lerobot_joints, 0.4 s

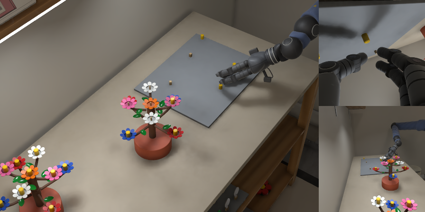R joints 91 80 -119 143 -6 -47 31, 647 -286 70, 82 25 -52, 1 90 44, 17, tips 0 -20 177, 15 19 178, -15 19 178. Torso joints 551. Base. Camera 306 1153 1390, 27 -65 -71, -93 -36 -3
{"j1.pos": 91.1, "j2.pos": 79.9, "j3.pos": -118.7, "j4.pos": 142.6, "j5.pos": -5.5, "j6.pos": -46.9, "j7.pos": 31.5, "grip.pos": 11, "thumb_x.pos": 0.0, "thumb_y.pos": -20.4, "thumb_z.pos": 176.7, "index_x.pos": 15.2, "index_y.pos": 19.4, "index_z.pos": 178.4, "middle_x.pos": -15.2, "middle_y.pos": 19.2, "middle_z.pos": 178.1, "t1.pos": 550.8, "forward.pos": 0.0, "left.pos": 0.0, "turn_left.pos": 0.0}

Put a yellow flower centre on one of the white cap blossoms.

{"j1.pos": 96.2, "j2.pos": 78.6, "j3.pos": -117.1, "j4.pos": 142.2, "j5.pos": -21.4, "j6.pos": -44.2, "j7.pos": 44.5, "grip.pos": 11, "thumb_x.pos": 0.0, "thumb_y.pos": -20.2, "thumb_z.pos": 176.8, "index_x.pos": 15.2, "index_y.pos": 19.9, "index_z.pos": 178.4, "middle_x.pos": -15.2, "middle_y.pos": 19.0, "middle_z.pos": 178.3, "t1.pos": 550.8, "forward.pos": 0.0, "left.pos": 0.0, "turn_left.pos": 0.0}
